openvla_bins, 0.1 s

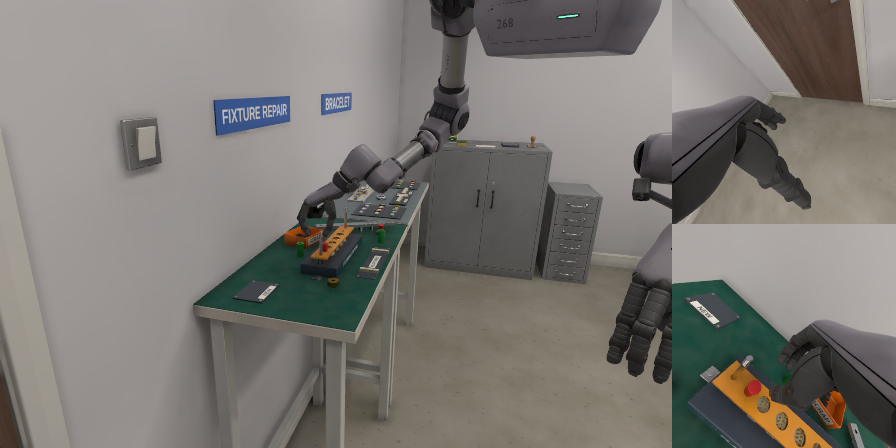R -52 19 1181, -7 95 31, -99 -10 8, 32, tips 15 23 124, 23 70 125, 5 71 125, -11 40 66, -27 38 59. L 350 129 493, -1 95 30, 79 -18 59, 96, tips 15 12 123, 26 -105 124, 5 -106 125, -16 -106 122, -40 -102 103. Base. Camera 476, 1 -95 -30

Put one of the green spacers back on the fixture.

119 130 141 128 137 130 86 128 128 128 128 128 128 128 128 128 128 128 128 128 128 128 128 128 128 128 128 128 255 128 128 128 128 128 128 128 128 128 128 128 128 128 128 128 128 128 128
